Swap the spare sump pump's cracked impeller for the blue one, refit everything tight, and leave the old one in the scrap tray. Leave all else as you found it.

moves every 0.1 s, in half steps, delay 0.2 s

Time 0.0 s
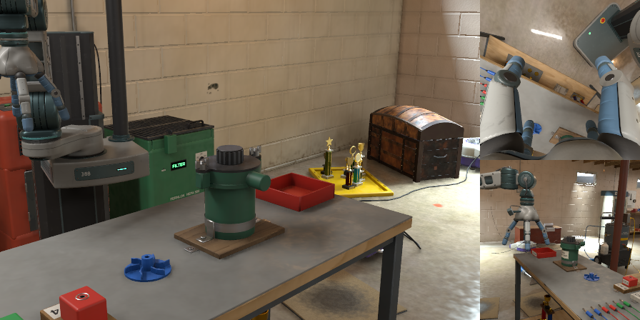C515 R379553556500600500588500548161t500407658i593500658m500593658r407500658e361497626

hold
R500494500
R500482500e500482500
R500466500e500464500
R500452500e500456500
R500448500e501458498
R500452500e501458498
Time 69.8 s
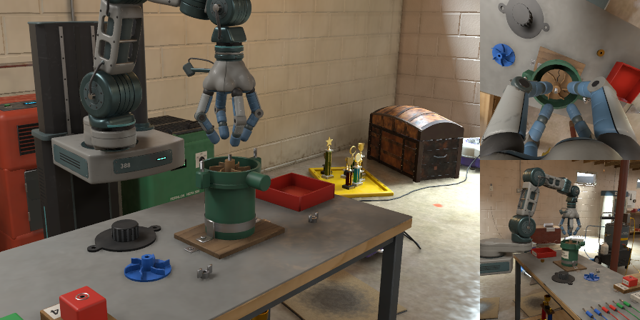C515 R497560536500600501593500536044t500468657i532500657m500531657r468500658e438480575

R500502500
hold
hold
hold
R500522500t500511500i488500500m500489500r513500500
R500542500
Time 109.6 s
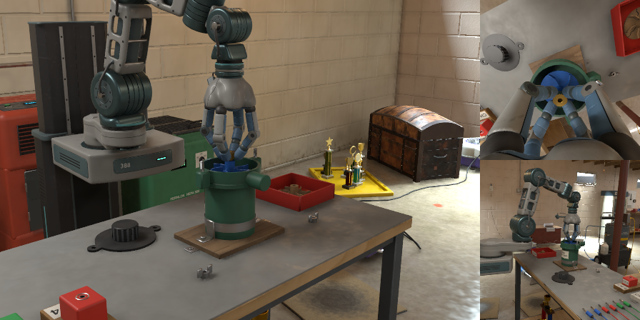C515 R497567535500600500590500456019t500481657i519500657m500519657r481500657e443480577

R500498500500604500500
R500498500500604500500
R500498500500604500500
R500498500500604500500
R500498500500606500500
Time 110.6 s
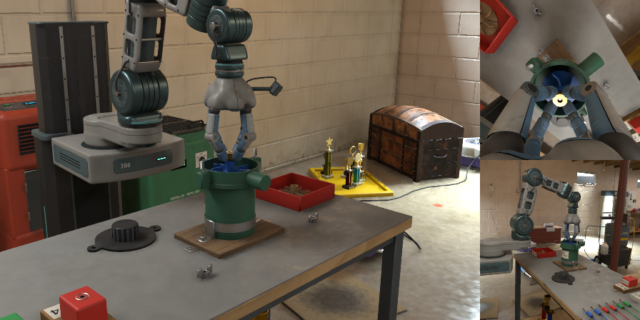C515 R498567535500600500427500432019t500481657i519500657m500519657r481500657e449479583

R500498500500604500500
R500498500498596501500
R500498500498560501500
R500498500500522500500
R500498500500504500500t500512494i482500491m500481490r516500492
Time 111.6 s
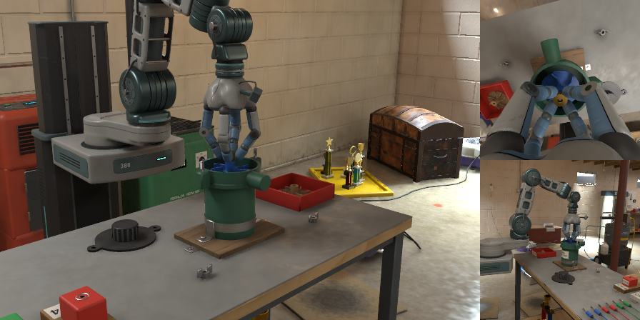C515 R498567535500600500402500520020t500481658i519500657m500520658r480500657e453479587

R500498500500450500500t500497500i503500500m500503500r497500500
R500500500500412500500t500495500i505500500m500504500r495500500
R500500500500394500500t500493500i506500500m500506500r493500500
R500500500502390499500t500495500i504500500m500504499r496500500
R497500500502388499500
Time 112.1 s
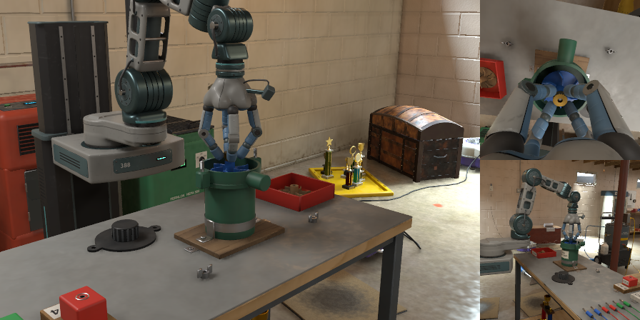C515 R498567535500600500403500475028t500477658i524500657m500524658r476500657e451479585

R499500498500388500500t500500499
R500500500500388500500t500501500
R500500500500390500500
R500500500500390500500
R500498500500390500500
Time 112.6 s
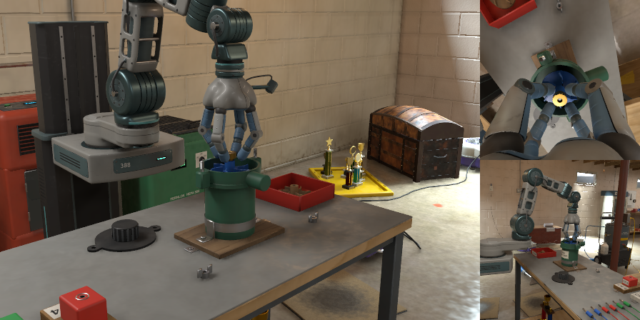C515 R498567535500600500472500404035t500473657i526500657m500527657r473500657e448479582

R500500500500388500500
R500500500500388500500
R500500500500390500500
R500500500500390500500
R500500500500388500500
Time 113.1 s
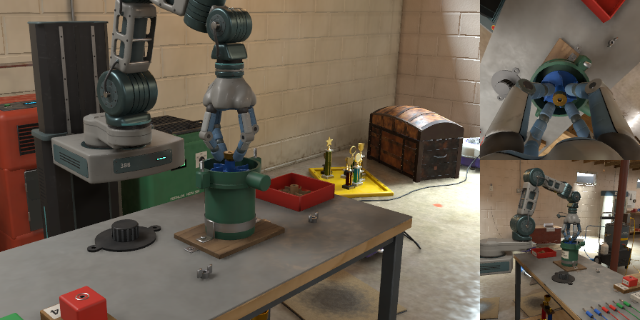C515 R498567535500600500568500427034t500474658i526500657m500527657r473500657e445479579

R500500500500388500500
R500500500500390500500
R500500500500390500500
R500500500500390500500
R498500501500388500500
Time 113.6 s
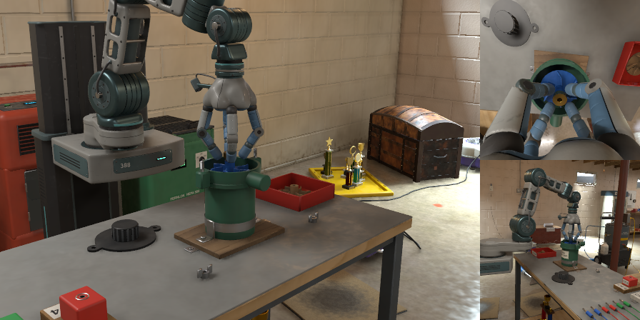C515 R498567535500600500598500521034t500474658i526500657m500527657r473500657e442480576

R498500501500388500500
R500498500500390500500
R502500499500390500500
R500500500500388500500
R499500498499388498500
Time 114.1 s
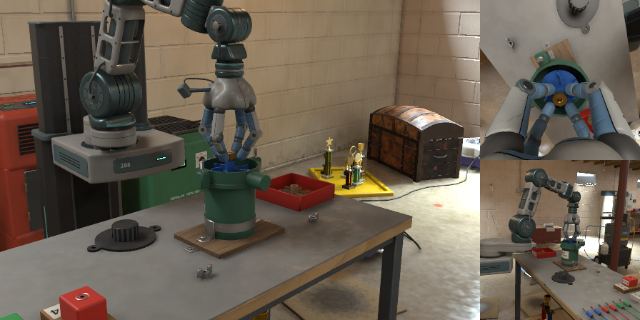C515 R498567535500600500532500595034t500474658i526500657m500527657r473500657e440481573

R499500498499398498500
R500500500500436500500
R501500502500476500500
hold
hold
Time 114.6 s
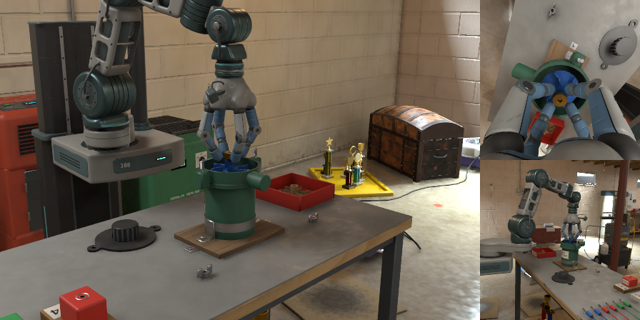C515 R497567535500600500454500589034t500474658i526500657m500527657r473500657e439481572

Rt500506499i495500500m500496500r505500500
hold
Rt500505500i495500500
Rt500504500i495500500m500496500r505500500
Rt500499500i495500500m500496500r505500500
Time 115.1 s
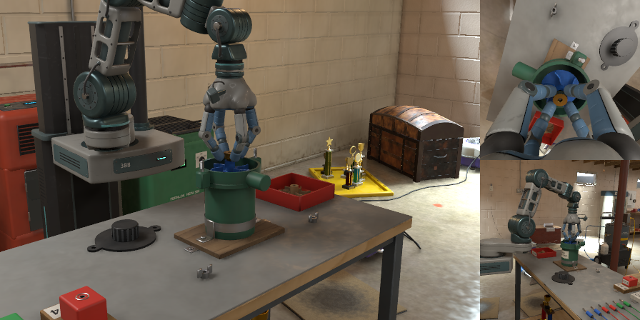C515 R498567535500600500454500589028t500478657i523500657m500524657r476500657e439481572

Ri500500499m500496500
Rt500501500i498500499m500500499r501500500
R500500500t500513495i481500491m500484492r517500491
Rt500522489i468500482m500472483r529500482
Rt500521488i467500480m500470482r531500480
R500498500500508500500
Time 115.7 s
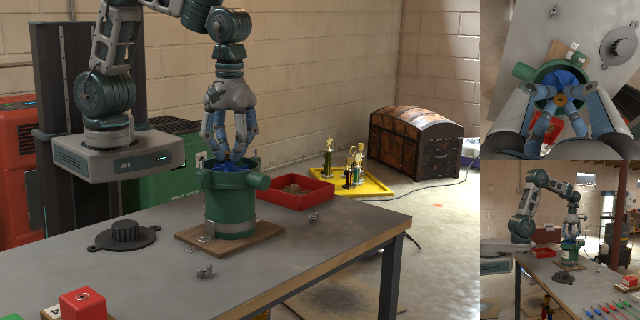C515 R498567535500600500454500589022t500480657i521500658m500520657r480500658e439481572

R500498500500546500500i469500480
R500498500500586500500
R500498500500606500500t500521488i467500478m500469480r532500479
R500498500500610500500t500523486i463500474m500466477r535500475
R500498500500612500500t500526484i460500470m500463473r539500471e501500502
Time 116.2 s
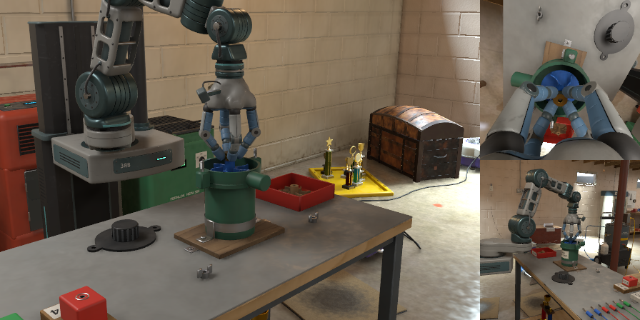C515 R498568535500600500485500599019t500482657i519500657m500519656r481500657e440481572

R500498500500612500500t500527482i459500468m500461471r540500469
R500498500500610500500
R500498500500610500500
R501498502500610500500
R501498502500612500500
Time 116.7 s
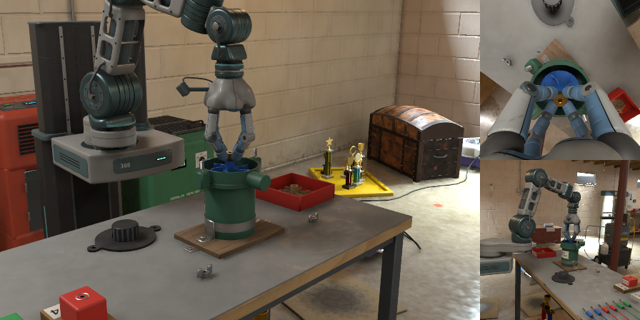C515 R497568535500600500577500564018t500482656i519500657m500519656r482500657e441480574

R500498500500612500500
R500498500500610500500
R500498500500610500500
R500498500500608500500
R500498500500596500500
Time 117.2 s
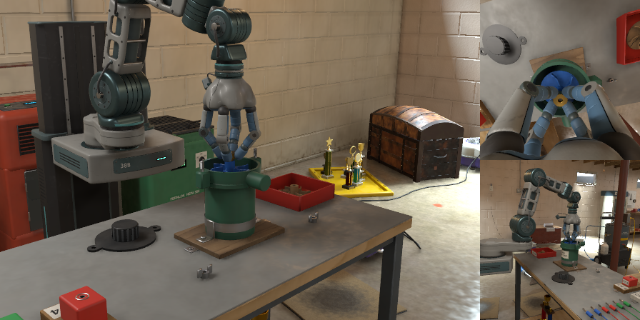C515 R497568535500600500595500467018t500482656i519500657m500519656r482500657e443480577

R502498499500584500500
R502498499500578500500
R502498499500576500500
R502498499500574500500
R500498500500574500500
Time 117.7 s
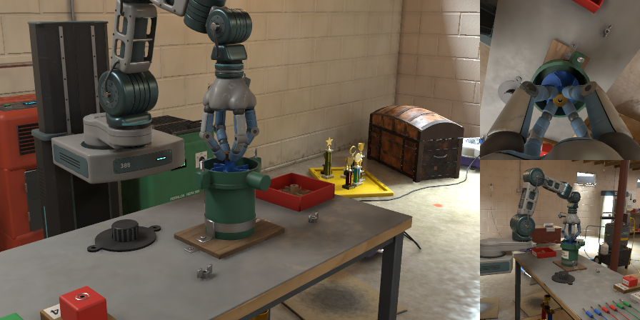C515 R497568535500600500537500407018t500482656i519500657m500519656r482500657e445479579

R500498500500576500500
R500498500500576500500t500527483i459501468m499461471r540501470
R500498500500576500500t500522487i464501475m499467478r534501477
R500498500500576500500t500520489i467501478m499470481r531501480
R500498500500576500500t500523487i463501474m499466477r535501476
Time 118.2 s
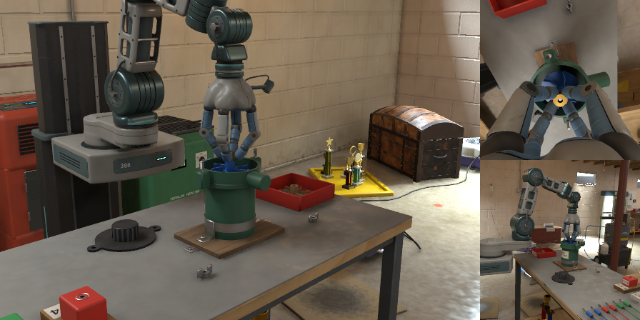C515 R497568535500600500469500405018t500482656i519500657m500519656r482500657e448479582

R500498500500576500500t500525485i460501470m499463473r538501472
R500498500500578500500t500527483i458501468m499461471r540501470
R500498500500574500500i458501468m499461471r540501470
R499498498500558500500i459501468m499461471r540501470
R500500500500474500500i459501468m499461471r540502470
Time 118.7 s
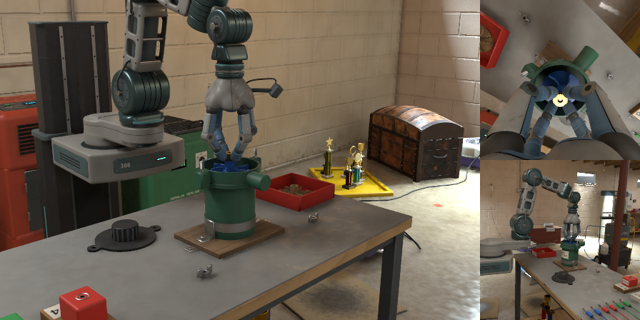C515 R498568535500600500416500446018t500482656i519500657m500519656r482500657e450479584

Ri459502468m499461471r540502470
Ri459502468m499461471r540502470
Ri459502468m499461471r540502470
Ri459502468m499461471r540502470
Rt500514493i477501487m499478488r522501488
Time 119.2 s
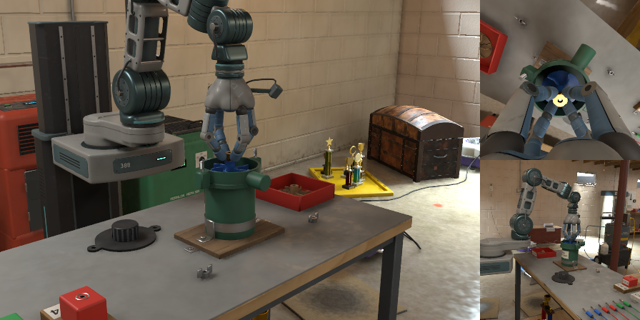C515 R498568535500600500415500447018t500482656i519500657m500519656r482500657e450479584

R500498500t500501500i501500500m500501500r500500499
R500496500t500498500i502500500m500502500r498500500
Rt500496500i504500500m500504500r496500500
R498486501t500489500i510500500m500510500r490500500
R498468501t500475500i524500500m500524500r476500500
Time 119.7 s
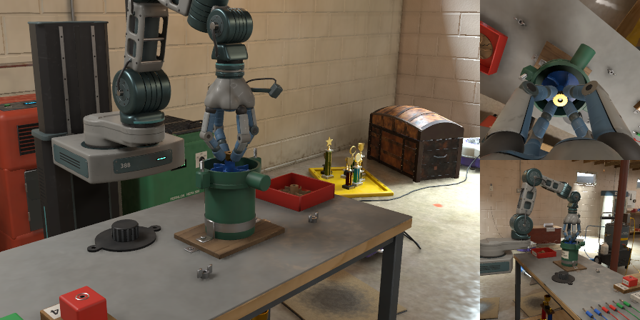C515 R498567535500600500415500447023t500480657i521500658m500522657r479500657e450479584

R479462497500494500500t500474500i526500500m500525500r474500500
R444470493500484500500t500482500m500519500
R407482490500474500500
R382496488500462500500
R373510488500452500500i501500500
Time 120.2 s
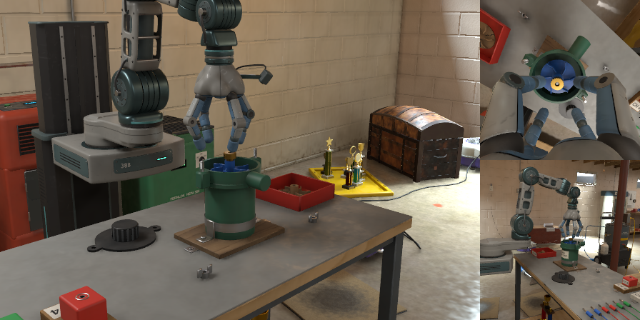C515 R490560534500600500420500441077t500452657i548500658m500547657r453500657e445478587

R372524486501446502500
R376542488501444502500
R386560487501442502500
R403580491500442503500
R423600493498446501500
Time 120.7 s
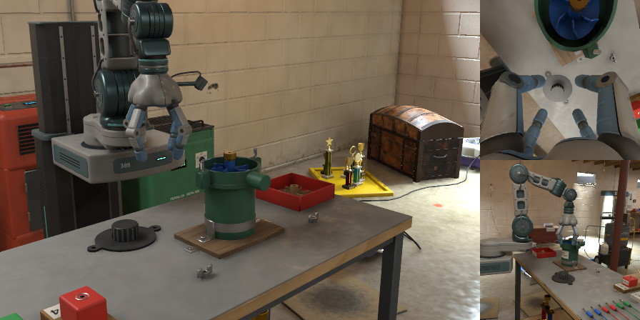C515 R456567531501600500455501411080t500451657i549500657m500549657r450500657e427478592

R448608495500454500500
R469602498500464500500
R486586499498476501500
R494564500498488501500
R500538500498494501500
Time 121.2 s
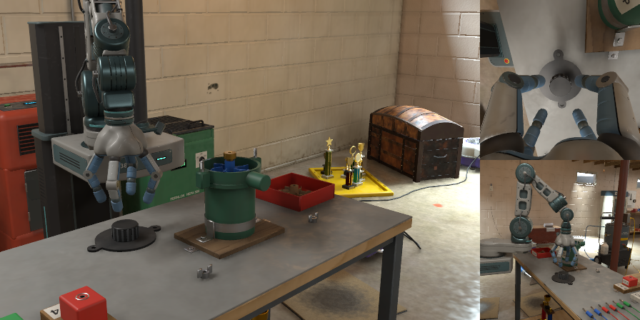C515 R441593529500600501496501400080t500451657i549500657m500549657r450500657e422478580

R502516499
R503502500
hold
hold
R500522497t500512500i488500500m500489500r512500500
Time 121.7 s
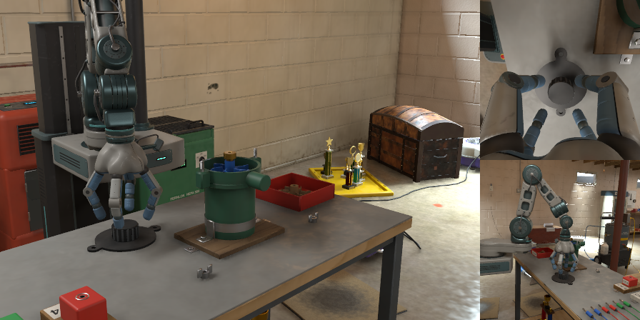C515 R440600529500600500500500400080t500451657i549500657m500549657r450500657e425479572

R502542496500500497500
R502542496t500512500i488500500m500489500r512500500
R499526498t500511500i488500500m500489500r512500500
R500512500t500504500i495500500m500490500r505500500
Rt500501500i499500500m500500501r501500500
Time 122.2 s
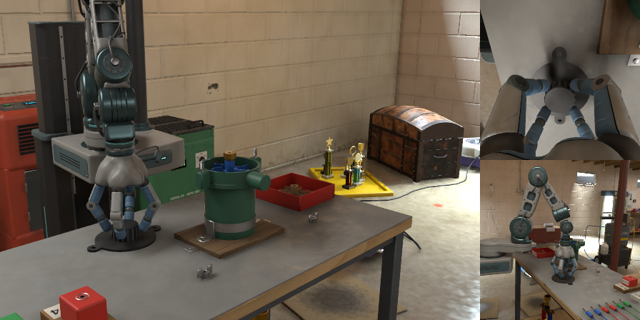C515 R441607529501600500500500400056t500463657i538500658m500539657r462500657e427481565

Rt500505498i491500497m500492497r509500497
Rt500512495i482500493m500483493r518500493
Rt500515494i476500490m500477490r524500490
hold
R500498500r522500491
R500486500
R500468500
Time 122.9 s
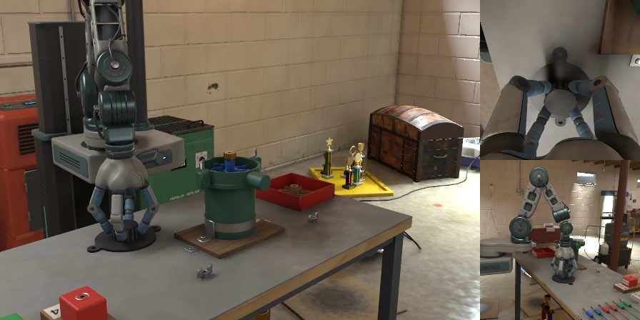C515 R441608529501600500500500400050t500467657i534500657m500536657r465500657e428481563

R501442502
R506418500e469484571
R514396501
R524382503
R541380504
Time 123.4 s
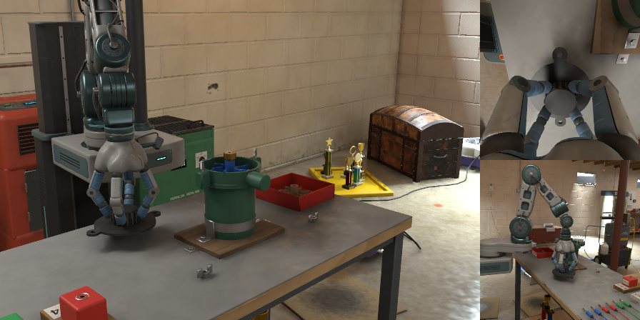C515 R441597529501600500500500400050t500467657i534500657m500536657r465500657e423478574

R558384506501500502500
R577398507
R596414510
R611436513
R621454515
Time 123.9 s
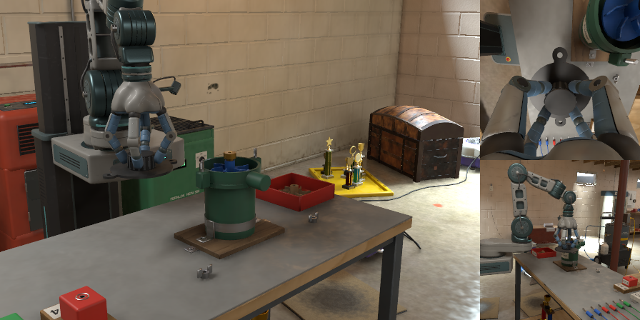C515 R453566530501600500500500400050t500467657i534500657m500536657r465500657e421478590

R628472514
R627486512
R610502511
R583512511
R548522506
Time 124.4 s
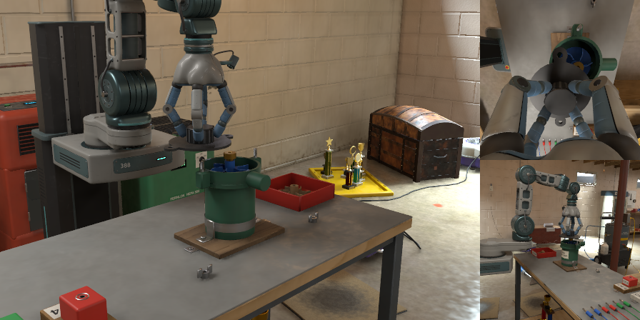C515 R485555533500600500500500400050t500467657i534500657m500536657r465500657e437478585

R520524501
R504516499
hold
R497500500
R497500500
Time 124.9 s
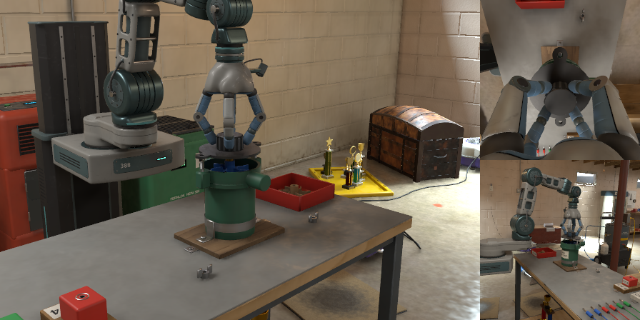C515 R498560535500600500500500400050t500467657i534500657m500536657r465500657e446479582

hold
R501504502
R501508502
R500510503
R500510500
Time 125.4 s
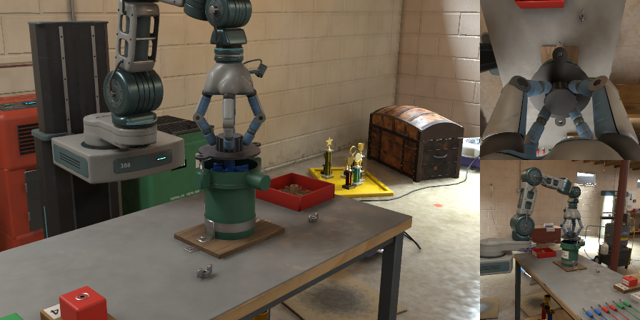C515 R497560535500600500500500400050t500467657i534500657m500536657r465500657e445479583

R500510500
R500510500
R500510500
R500510500
R500510500
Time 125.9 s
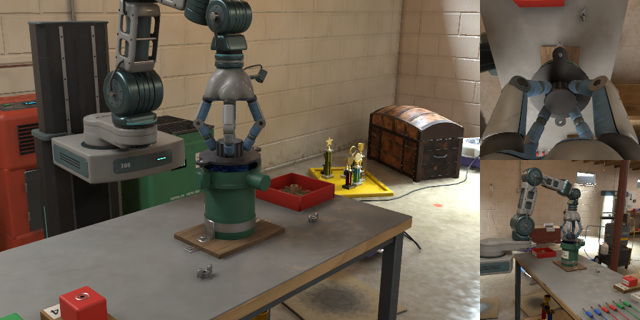C515 R497563535500600500500500400050t500467657i534500657m500536657r465500657e446479582

R500508500
R500508500
R500510500
R500510500
R498510501
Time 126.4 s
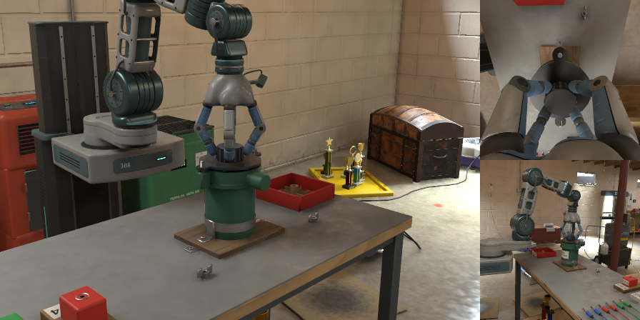C515 R498566535500600500500500400050t500467657i534500657m500536657r465500657e447479582

hold
R500500500
hold
hold
hold
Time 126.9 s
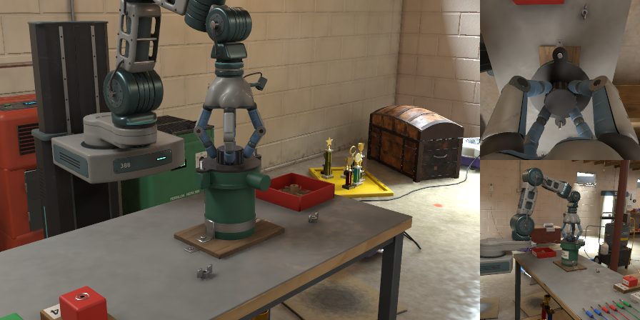C515 R498567535501600500500500400050t500467656i534500657m500536657r465500657e447479581

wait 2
R498500501t500508498i485500495m500485495r515500495
R498498501t500502499i496500499m500496499r503500499
Rt500499500i502500500m500502500r498500500
R499494498t500497500i504500500m500504500r497500500
R499480498t500496500i504500500m500504500r497500500
R499466496500498500500t500497500
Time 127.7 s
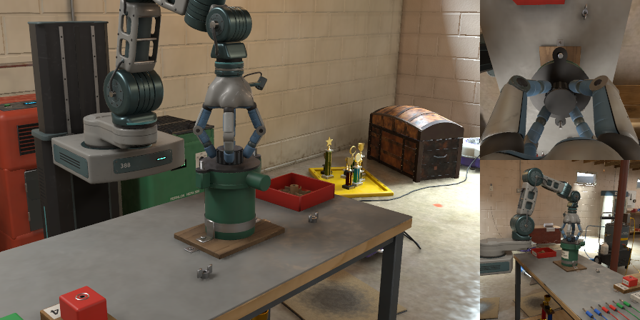C515 R497567535500600500500500400054t500465657i536500657m500538657r463500657e447479582

R497458479500490500500t500498500i502500500m500501500r498500500
R492458454500480500500t500498500r498500500
R483476422500464500500i501500500
R478496400500448500500i501500500
R477514390500436500500t500499501
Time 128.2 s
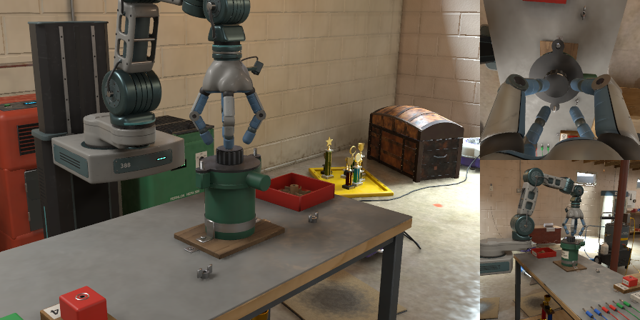C515 R496557528501600500511500401061t500461657i540500658m500541657r460500657e446479580

R477528390500428500500
R479546399497424500500
R481562408497422500500
R484578424497420500500
R489592438499422498500
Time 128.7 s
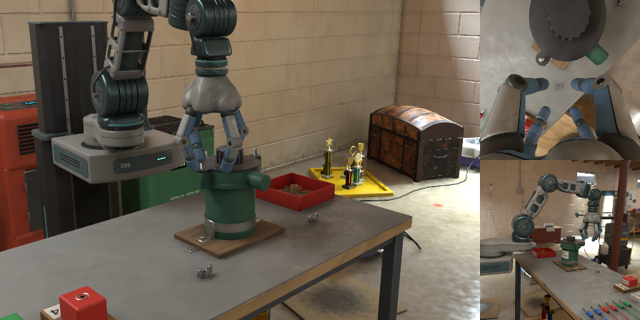C515 R490565501500600501568500426062t500459658i540500658m500541657r460500657e448486560

R493604456499426498500
R495608470497434500500
R497600481497446500500
R501586492499460498500
R500566497499476498500
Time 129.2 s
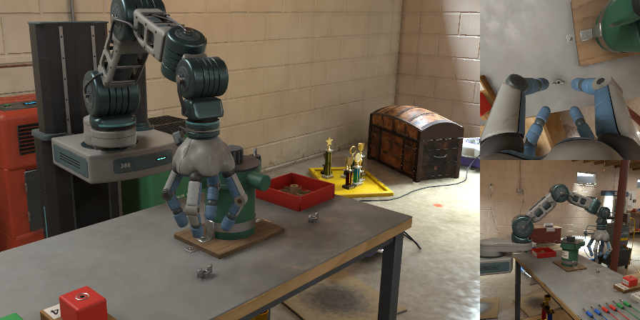C515 R487590487500600501599500484062t500459658i541500658m500541657r459500657e450499544

R500546500497488500500
R501524502
hold
hold
hold
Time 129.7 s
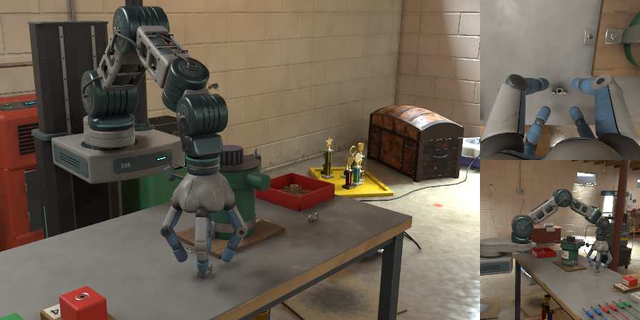C515 R487604486500600500600500500062t500459658i541500658m500541657r459500657e452505540

hold
R502516499500504500500t500507500i494500500m500494500r506500500
R502530499502508499500t500513500i488500500m500488500r512500500
R502530499t500513500i488500500m500488500r512500500
R500520500t500513500i488500500m500488500r512500500
Rt500513500i488500500m500488500r512500500
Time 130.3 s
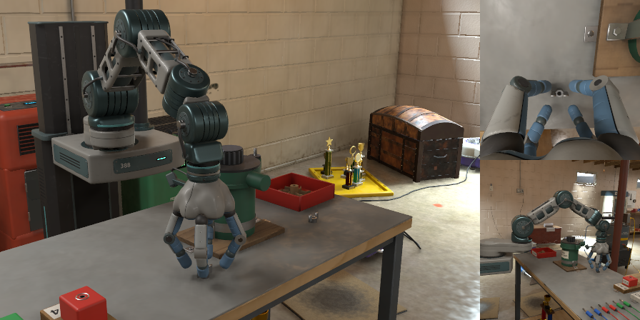C515 R487608486500600500600500497046t500468658i533500658m500534657r467500657e453506539

R500504500t500513500i488500500m500488500r512500500
Rt500507499i487500500m500488500r512500500
Rt500505499i494500500m500495500r505500500
Ri495500500m500495500r505500500
Rt500504499i496500498m500497498r504500498
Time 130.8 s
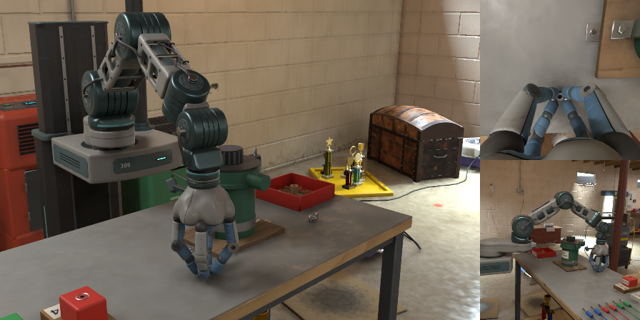C515 R487610486501600500600499497015t500485658i518500658m500518658r482500658e453508538

Rt500507497i491500495m500491495r510500495
Rt500510494i486500491m500486491r514500491
Rm500486492r514500492
Ri488500493m500488493
R500496500t500508496r512500493
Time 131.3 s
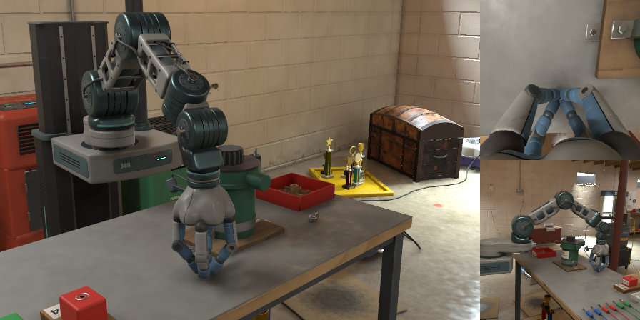C515 R487610486501600500600499497007t500488656i513500656m500514656r486500656e453508538

R500484500
R498468501m500488494
R498446501
R500424503
R501400507
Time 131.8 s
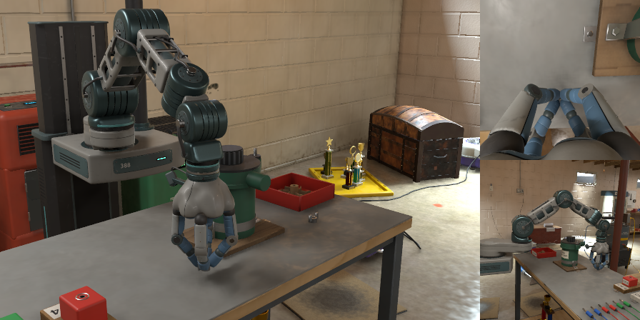C515 R487605486501600500600499497007t500488656i513500656m500513656r486500656e452506539

R499386514500498500500
R495380525
R494382536501498502500
R494392555501498502500
R493406572501498502500
